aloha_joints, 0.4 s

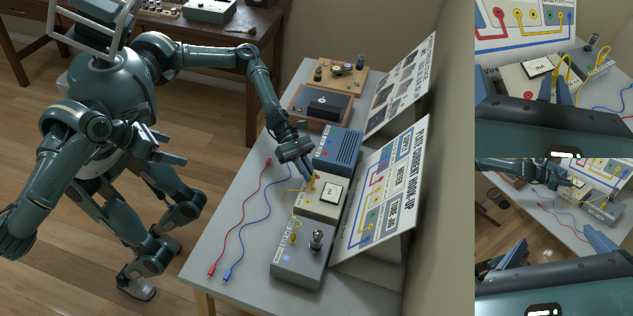R joints 64 76 -22 143 -78 73 15, 338 -173 269, 54 56 -63, 78 -61 12, 110. L joints 84 32 -96 85 -138 19 48, 663 34 98, 71 -58 -39, -63 -78 0, 11. Torso joints 290. Base. Camera 797 -803 964, -29 66 -69, 92 39 -2
[1.464, 0.564, -1.682, 1.478, -2.415, 0.327, 0.836, 0.10, 1.112, 1.322, -0.382, 2.499, -1.363, 1.273, 0.255, 1.00, 0.290, 0.000, 0.000, 0.000]

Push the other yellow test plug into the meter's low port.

[1.458, 0.556, -1.681, 1.464, -2.417, 0.321, 0.832, 0.00, 1.111, 1.322, -0.381, 2.499, -1.363, 1.273, 0.254, 1.00, 0.290, 0.000, 0.000, 0.000]
